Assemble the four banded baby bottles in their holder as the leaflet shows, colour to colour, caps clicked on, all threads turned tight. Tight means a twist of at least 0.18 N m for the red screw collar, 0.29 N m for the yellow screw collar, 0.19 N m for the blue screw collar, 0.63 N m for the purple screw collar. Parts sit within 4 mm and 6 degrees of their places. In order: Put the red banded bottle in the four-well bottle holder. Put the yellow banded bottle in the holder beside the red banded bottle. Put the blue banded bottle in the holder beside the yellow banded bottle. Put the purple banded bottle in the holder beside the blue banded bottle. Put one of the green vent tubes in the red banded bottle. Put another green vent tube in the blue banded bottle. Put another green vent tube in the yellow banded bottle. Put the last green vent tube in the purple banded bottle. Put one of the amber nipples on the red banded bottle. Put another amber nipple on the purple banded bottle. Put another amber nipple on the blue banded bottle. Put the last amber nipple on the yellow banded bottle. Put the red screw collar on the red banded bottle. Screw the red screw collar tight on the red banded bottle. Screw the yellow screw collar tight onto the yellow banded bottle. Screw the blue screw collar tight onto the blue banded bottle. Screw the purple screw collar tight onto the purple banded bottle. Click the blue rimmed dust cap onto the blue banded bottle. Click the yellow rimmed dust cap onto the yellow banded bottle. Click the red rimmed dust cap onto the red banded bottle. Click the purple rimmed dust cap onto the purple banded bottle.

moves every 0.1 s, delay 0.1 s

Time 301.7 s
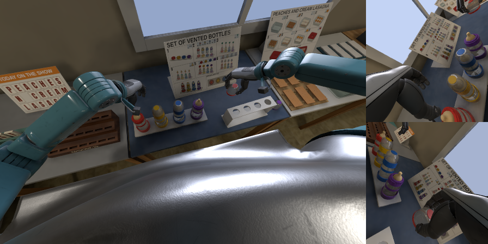C565 R556614343500600500430500571037t515520624i521572625m504573625e626547280 L452607321490599504477501403058t515490624i522417625m504417625e396580256

R457461477 L442504493498495497500
R458461477 L441504494499495497500
R458461477 L442504494499495497500
R457462477e475515531 L444504493499496497500
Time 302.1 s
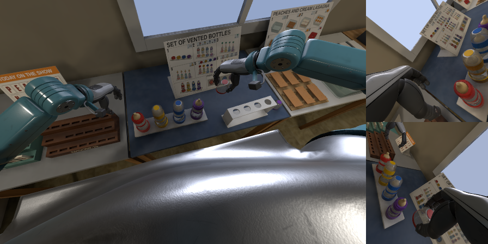C565 R538597333500600500430500571037t515520624i521572625m504573625e623550285 L427609318495600502484501401058t515490624i522417625m504417625e380572240

R454465477 L450503494499497497500
R451471478 L457503495499497498500
R447483480 L466503496500497498500
R444495484 L475502497
